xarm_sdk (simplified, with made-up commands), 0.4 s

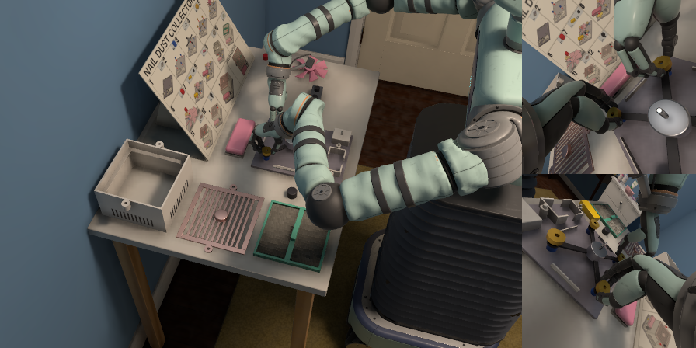R 535 -54 47, -1 -1 -100, -7 100 -1, 17, tips 12 23 104, 21 53 106, 6 54 105. L 535 55 47, -1 1 -100, -100 6 1, 16, tips 14 -24 104, 20 -52 106, 5 -54 105. Base. Camera 287 992 1166, 17 -60 -78, -96 -28 1
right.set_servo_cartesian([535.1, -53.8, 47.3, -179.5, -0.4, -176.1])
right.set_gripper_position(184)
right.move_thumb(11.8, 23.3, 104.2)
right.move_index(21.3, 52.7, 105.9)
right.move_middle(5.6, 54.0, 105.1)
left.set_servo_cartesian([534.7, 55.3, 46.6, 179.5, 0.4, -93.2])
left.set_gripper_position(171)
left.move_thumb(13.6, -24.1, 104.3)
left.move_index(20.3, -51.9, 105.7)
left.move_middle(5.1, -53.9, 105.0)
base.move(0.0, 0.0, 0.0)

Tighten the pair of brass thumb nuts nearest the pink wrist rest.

right.set_servo_cartesian([534.5, -54.2, 47.1, -179.6, -0.3, -222.8])
right.set_gripper_position(19)
right.move_thumb(14.6, 38.0, 100.1)
right.move_index(18.0, 40.8, 102.1)
right.move_middle(5.4, 46.1, 102.6)
left.set_servo_cartesian([533.3, 56.7, 45.1, 179.3, -0.1, -141.3])
left.set_gripper_position(9)
left.move_thumb(14.2, -40.0, 99.6)
left.move_index(18.4, -42.7, 102.9)
left.move_middle(4.6, -46.6, 102.2)
